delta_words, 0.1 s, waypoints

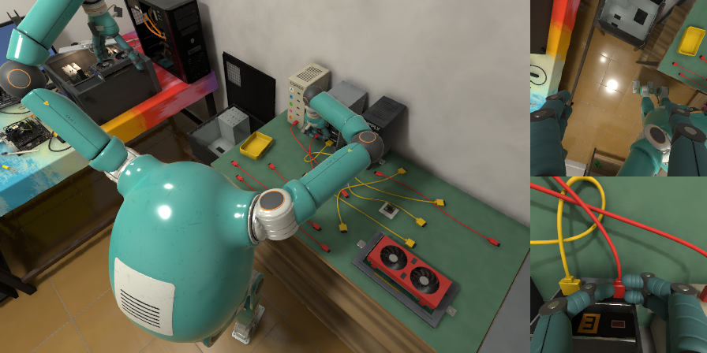R 175 890 896, 16 98 14, -77 4 63, 9, tips 0 -13 130, 12 11 130, -12 14 131. L -474 501 866, 0 100 0, 91 0 -40, 126, tips 0 75 145, 12 -74 147, -12 -74 147. Base. Camera 1722, -3 79 62, 100 4 0

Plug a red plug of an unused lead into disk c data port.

R left 1 near 1 tipleft 1 close 9t500509495i500494497m500491496 L away 1 B500501500
